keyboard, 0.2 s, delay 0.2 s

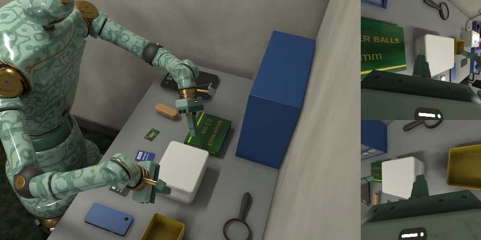R -1 961 656, 59 77 25, -11 39 -92, 0. L 88 965 897, 17 72 -67, -54 -50 -68, 0. Camera 1067, 3 71 70, 100 -4 0

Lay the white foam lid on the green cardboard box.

R> d2 f10 w7 L> a3 f11 s7
